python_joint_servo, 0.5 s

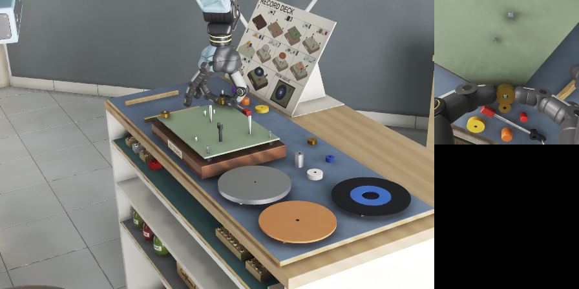R joints 33 83 59 102 -88 58 -69, 683 113 73, -2 2 -100, -72 69 3, 19, tips 0 -24 156, 30 95 176, 0 18 159, -30 101 174. Torso joints 755. Base. Camera 291 -1661 795, 19 89 -42, 97 -22 -4
arm.servo_j([0.572, 1.453, 1.029, 1.788, -1.537, 1.006, -1.213])
arm.gripper.move(0.019)
arm.move_thumb(0.000, -0.024, 0.156)
arm.move_index(0.030, 0.095, 0.176)
arm.move_middle(0.000, 0.018, 0.159)
arm.move_ring(-0.030, 0.101, 0.174)
torso.move(0.755)
base.move(0.000, 0.000, 0.000)

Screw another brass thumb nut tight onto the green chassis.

arm.servo_j([0.566, 1.440, 1.022, 1.798, -1.551, 1.004, -1.191])
arm.gripper.move(0.020)
arm.move_thumb(0.000, -0.024, 0.157)
arm.move_index(0.030, 0.108, 0.168)
arm.move_middle(0.000, 0.019, 0.160)
arm.move_ring(-0.030, 0.110, 0.168)
